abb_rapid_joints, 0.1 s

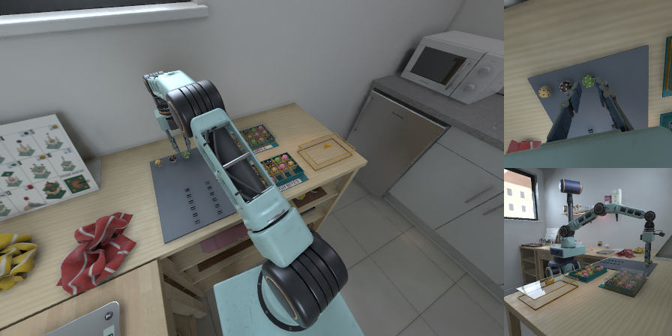R joints -17 59 -3 49 2 72 9, 674 178 71, 0 -1 -100, 10 -99 1, 34. Torso joints 393. Base. Camera -7 107 627, 62 -23 -75, -35 -93 0
MoveAbsJ [-16.8,58.6,-2.6,49.4,1.7,72.1,9.1], vmax, fine, tool0;
g_MoveTo 34.1;
Set_torso [393.1];
Set_base [0.0,0.0,0.0];

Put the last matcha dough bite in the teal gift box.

MoveAbsJ [-16.7,58.3,-2.6,50.5,1.8,71.0,9.0], vmax, fine, tool0;
